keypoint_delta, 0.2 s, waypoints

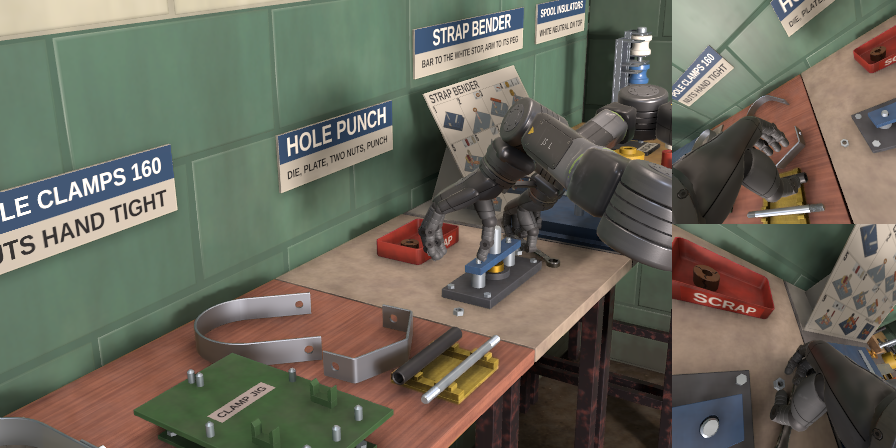R 339 596 1531, 0 100 0, -30 0 95, 14, tips 17 26 106, 17 67 107, 6 43 74, -10 40 66, -21 39 60. L 171 453 1168, 0 100 0, 92 0 -39, 47, tips 15 -15 124, 21 -78 126, 4 -78 125, -13 -78 121, -28 -80 109. Base. Camera 606, -1 33 95, 100 4 0

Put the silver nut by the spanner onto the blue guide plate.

R501509500498500504500500496t500500500i499500500m500500500r499500500l500500499 L500500500504500498496500502t500500500i500500500m500500500r500500500l500500500
